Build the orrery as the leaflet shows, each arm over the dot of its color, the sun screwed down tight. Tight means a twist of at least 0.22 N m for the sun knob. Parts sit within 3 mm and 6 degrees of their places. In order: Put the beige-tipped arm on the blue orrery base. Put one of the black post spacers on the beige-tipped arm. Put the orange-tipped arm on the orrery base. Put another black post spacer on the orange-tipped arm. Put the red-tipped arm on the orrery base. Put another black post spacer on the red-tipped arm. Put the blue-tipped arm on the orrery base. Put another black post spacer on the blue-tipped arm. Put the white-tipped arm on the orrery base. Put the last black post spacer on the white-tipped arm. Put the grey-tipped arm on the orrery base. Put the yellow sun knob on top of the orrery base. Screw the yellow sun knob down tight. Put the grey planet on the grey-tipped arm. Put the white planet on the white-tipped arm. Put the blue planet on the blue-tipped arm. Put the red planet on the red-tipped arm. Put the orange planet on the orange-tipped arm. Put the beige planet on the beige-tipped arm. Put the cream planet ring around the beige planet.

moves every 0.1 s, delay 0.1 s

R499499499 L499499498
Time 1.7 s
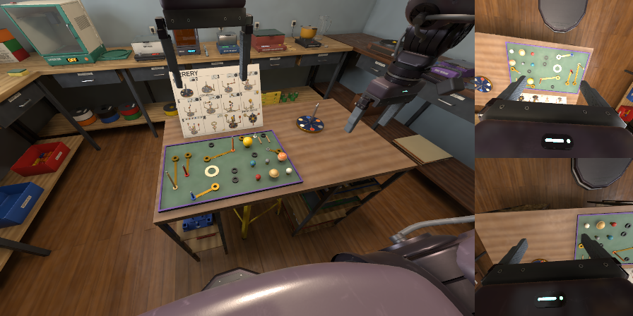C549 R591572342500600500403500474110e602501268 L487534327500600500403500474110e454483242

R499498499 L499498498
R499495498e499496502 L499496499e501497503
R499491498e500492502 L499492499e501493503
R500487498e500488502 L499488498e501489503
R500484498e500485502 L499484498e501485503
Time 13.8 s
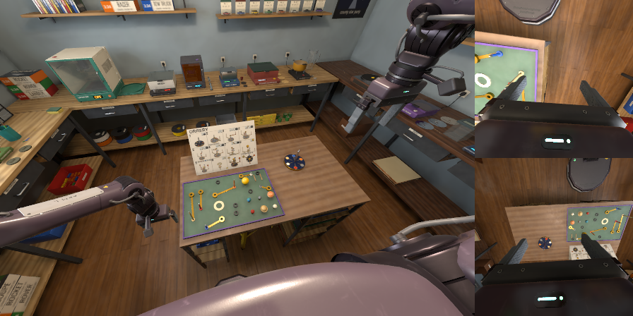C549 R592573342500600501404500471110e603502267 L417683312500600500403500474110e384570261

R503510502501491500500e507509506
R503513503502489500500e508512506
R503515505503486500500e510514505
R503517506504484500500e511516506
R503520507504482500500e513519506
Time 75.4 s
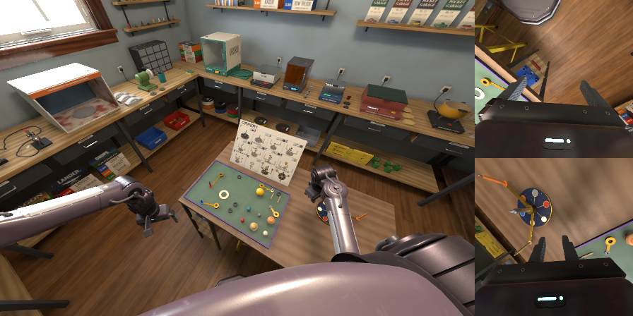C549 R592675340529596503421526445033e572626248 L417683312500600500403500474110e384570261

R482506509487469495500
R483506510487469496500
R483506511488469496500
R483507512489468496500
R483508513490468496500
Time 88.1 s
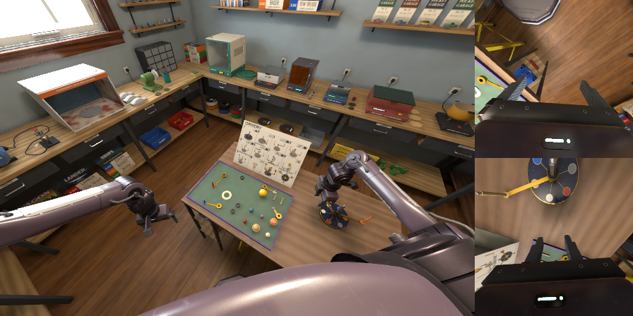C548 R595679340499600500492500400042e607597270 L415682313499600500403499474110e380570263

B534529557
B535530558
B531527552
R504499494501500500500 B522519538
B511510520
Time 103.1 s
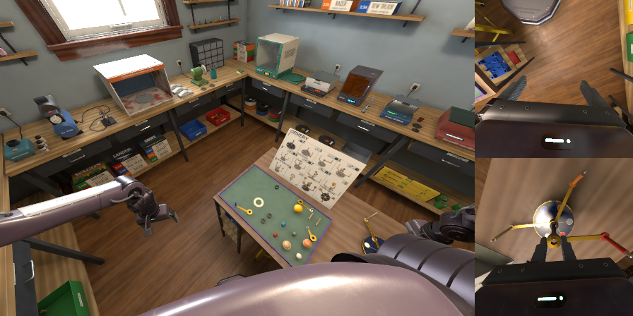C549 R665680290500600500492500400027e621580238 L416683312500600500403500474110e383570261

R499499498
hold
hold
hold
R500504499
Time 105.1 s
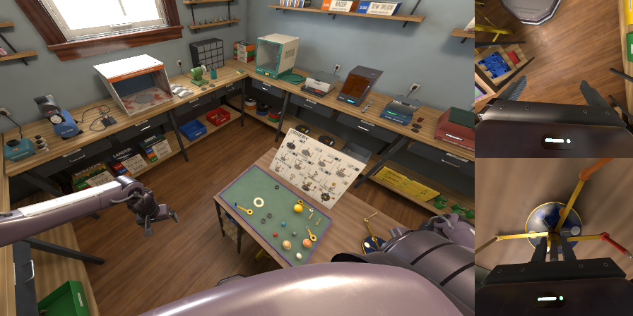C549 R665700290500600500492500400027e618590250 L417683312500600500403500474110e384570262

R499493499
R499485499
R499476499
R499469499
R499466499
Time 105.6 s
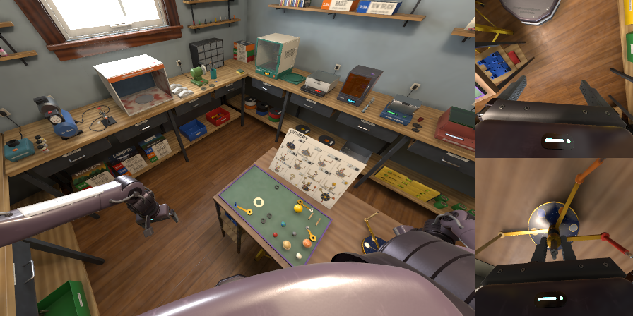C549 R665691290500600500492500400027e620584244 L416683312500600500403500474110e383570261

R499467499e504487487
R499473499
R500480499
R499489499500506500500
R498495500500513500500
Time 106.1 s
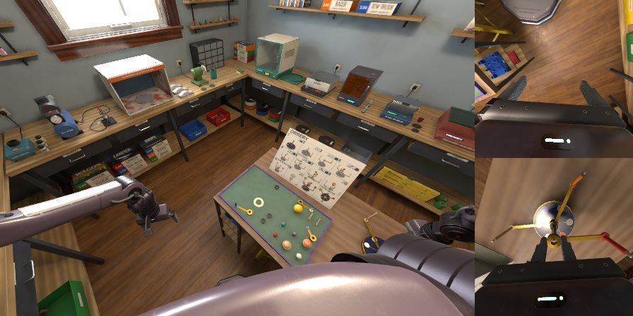C549 R665679290500600500485500401027e622579238 L416683312500600500403500474110e383570262

R498497500500520500500
R498497501500525500500
R498497502500528499500
R498497502500529500500
R498497502500530500500
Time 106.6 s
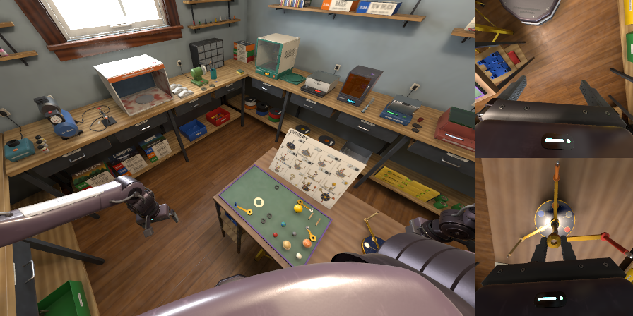C549 R664678292500600500444500417027e620583238 L416683312500600500403500474110e383570262

R498497501500530500500
R497498501500527500500
R497498501500524500500
R498497501500518500500
R499497501500511500500
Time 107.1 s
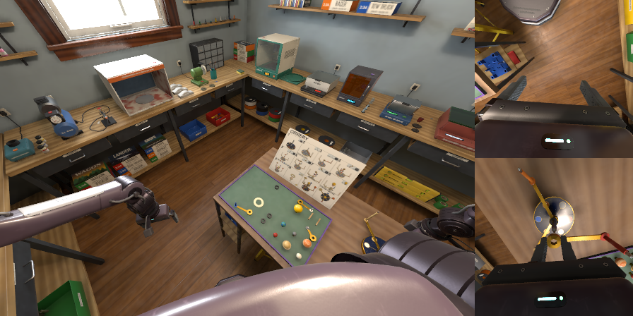C549 R663677293500600500412500452027e619587238 L416683312500600500403500474110e383570262

R499498500500505500500
R499499499500502500500
hold
hold
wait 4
R501501493
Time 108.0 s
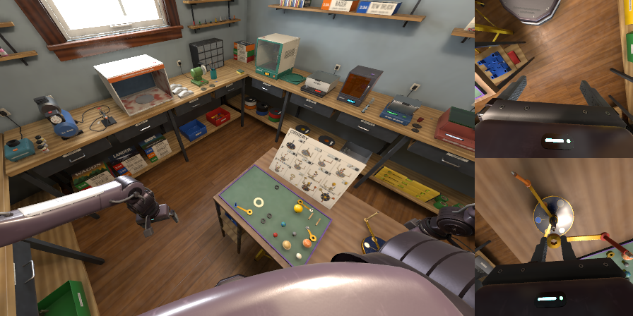C549 R663677293500600500410500457027e618587239 L416683312500600500403500474110e383570262

R503503489500499500500
R503505490
R502505494
R500503497
hold
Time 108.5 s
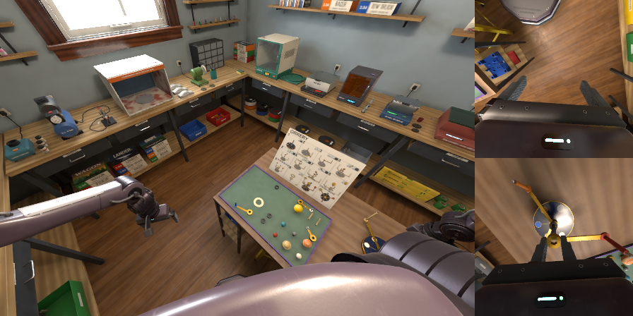C549 R665679290500600500410500456027e618587238 L416683312500600500403500474110e383570262

hold
hold
R499505498
R499510498
R500510498
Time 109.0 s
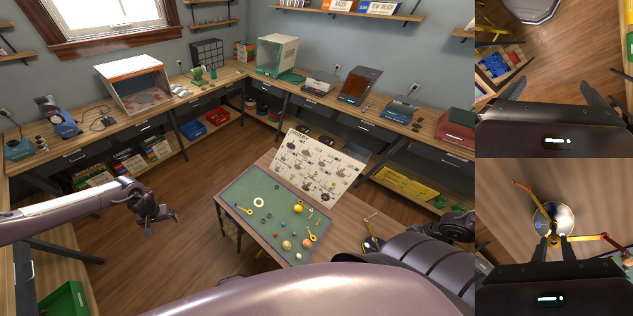C549 R665681290500600499410499456027e618588238 L416683312500600500403500474110e383570262

R500508499
R499510499
R499514498
R499518498
R499521498
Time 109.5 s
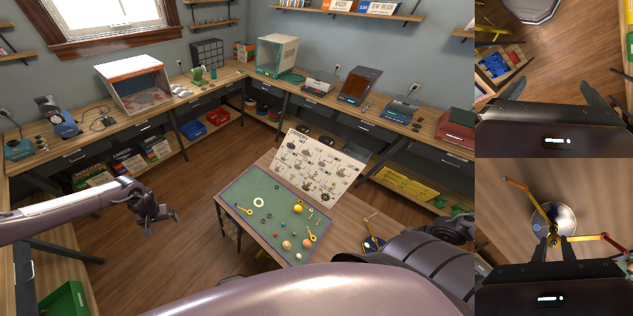C549 R665690290500600500410500456027e617591242 L416683312500600500403500474110e383570262

R499522498
R499521498
R499516498
R499510498
R499504498
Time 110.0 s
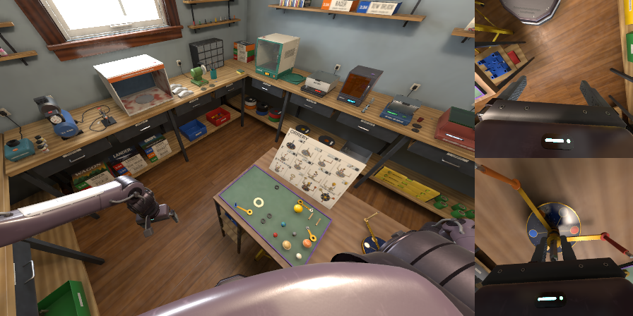C549 R665700289500600500410500456027e615595247 L416683312500600500403500474110e383570261

hold
hold
hold
R499500498500500500514
R499500498500500500512
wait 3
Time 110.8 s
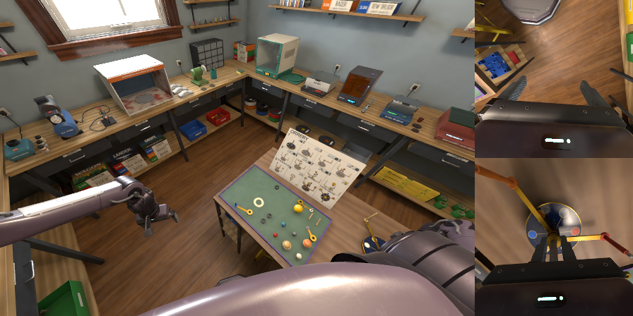C549 R665700289500600500410500456035e615595248 L416683312500600500403500474110e383570261

hold
R499493499
R499482500
R499469500
R499458499e506487479
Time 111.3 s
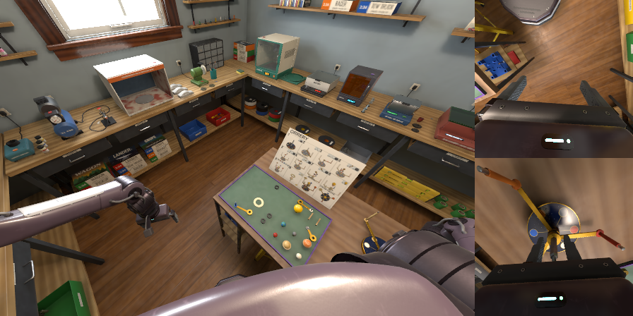C549 R665693289500600500410500456039e616592243 L416683312500600500403500474110e383570261

R493457503500498500500e504489482
R482465510500495500500
R471477519500492500500e502494494
R462491526500490500500e503495502
R457499529500489501500e504494508
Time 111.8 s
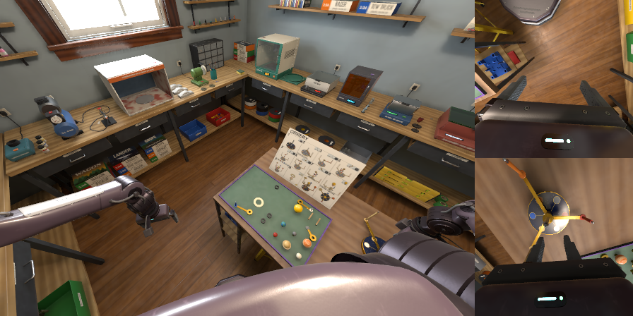C549 R651678299501600500417500445039e618588237 L416683313500600500403500474110e383570262

R456501529500488501500e505494513
R456502528500487500500e504496516
R456502528501486500500e506492520
R456502526501486501500e505493523
R454503524500486501500
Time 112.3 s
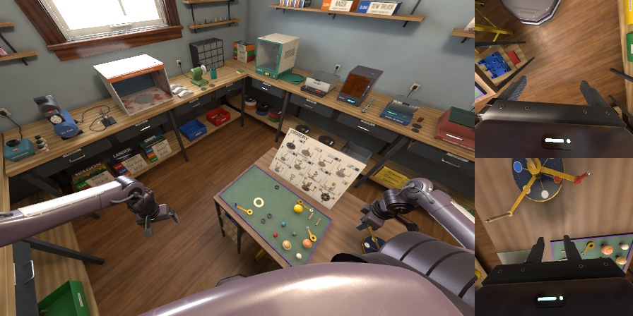C549 R629680313500600500432500427039e621584245 L416683312500600500403500474110e383570261

R453504523500485500500
R453504520500485500500
R452504518500485501500
R451505516501485501500
R450505513501485500500
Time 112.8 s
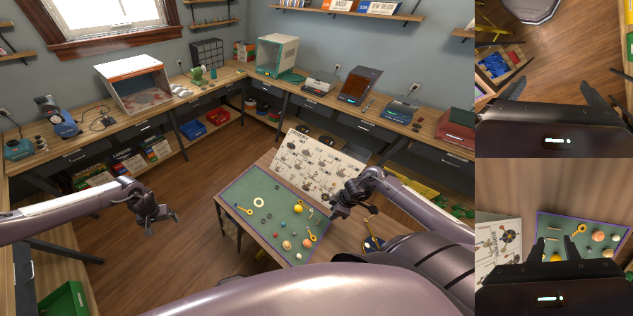C549 R600684326500600500458500409039e618588257 L417683312500600500403500474110e383570261

R449506511500486500500
R448506509500486501500e485517522
R448507506500486501500
R449507504501486500500
R448508503501487500500e478519519
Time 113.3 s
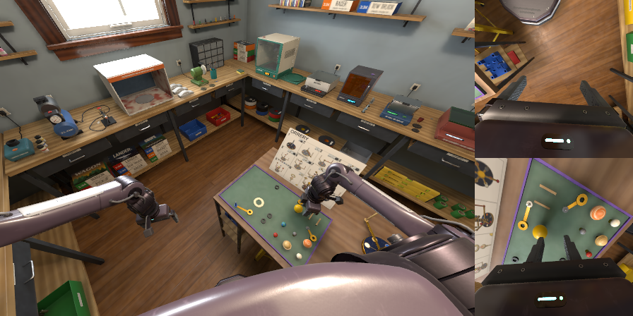C549 R575687330500600500481500402039e610598267 L417683312500600500403500474110e384570261

R448509502500488500500e477516522
R449510503500488500500
R452513503500489501500
R457517502500491501500
R467517500500494500500
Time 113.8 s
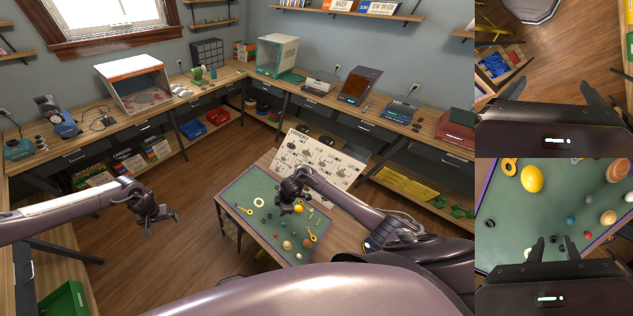C549 R548695332500600499502499400039e596608277 L417683312500600500403500474110e384570261

R481515500501497500500
R492511500
R498506499
hold
hold
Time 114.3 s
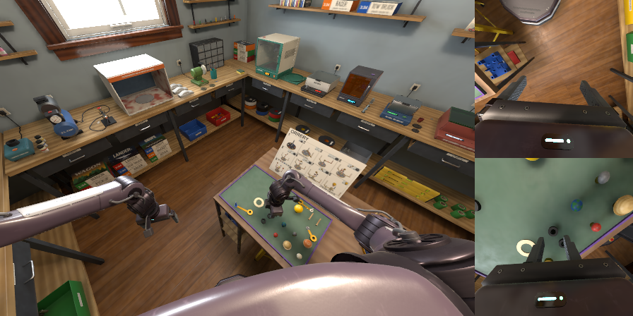C549 R543700332500600500505500400039e592610278 L417683312500600500403500474110e384570261

hold
hold
hold
hold
R501499499
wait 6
R501510500
R501520501
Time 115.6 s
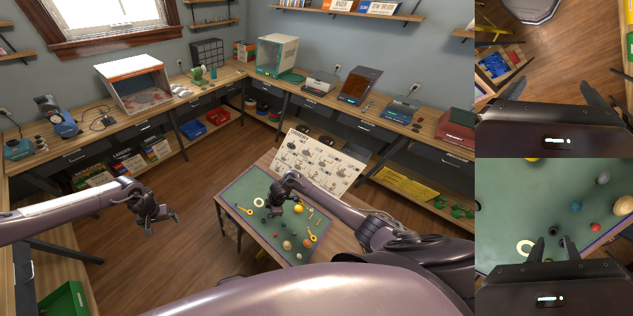C549 R543702333500600500505500400039e591611278 L417683312500600500403500474110e384570261

R500523500
R500521500
R501516499
R501510499
R500505499
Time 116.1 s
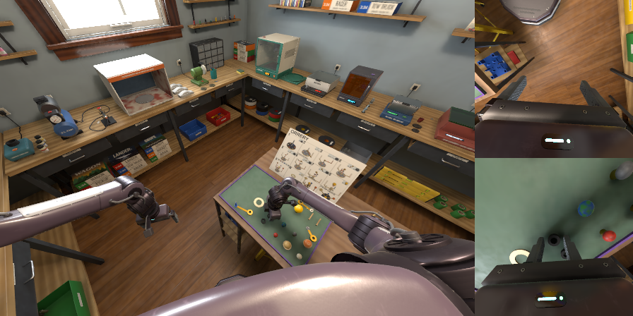C549 R544712333500600500505500400039e588612278 L417683312500600500403500474110e384570261

hold
hold
R500499499500500500461
hold
hold
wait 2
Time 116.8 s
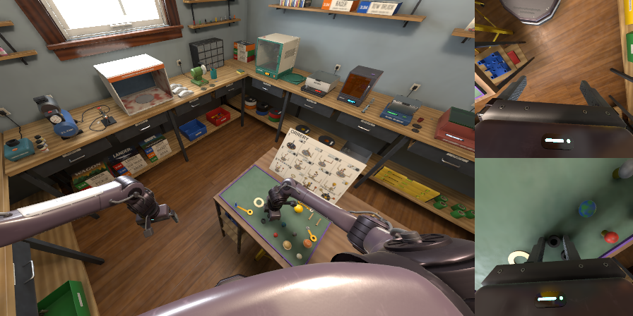C549 R543713333500600500505500400025e588613278 L417683312500600500403500474110e384570261

hold
R501497499
R501488499
R504478499500502500500
R520474498500507500500
